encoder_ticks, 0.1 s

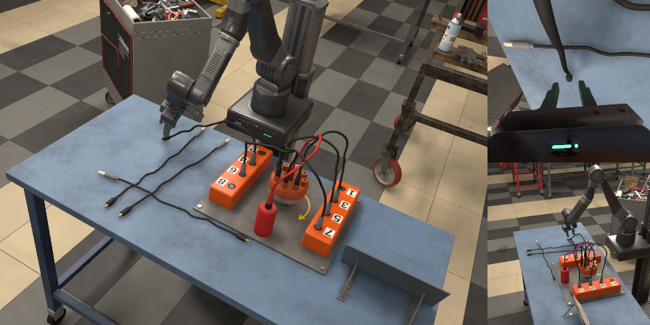R joints 12 42 103 -25 44 -91, 436 -209 71, -18 -26 -95, 97 12 -21, 38. Torso joints 500. Base. Camera 1569 529 1028, -73 -29 -62, -46 88 14
2187,2526,3223,1767,2553,1010,38,500,0,0,2048

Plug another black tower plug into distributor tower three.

2194,2552,3231,1738,2523,1052,28,500,0,0,2048
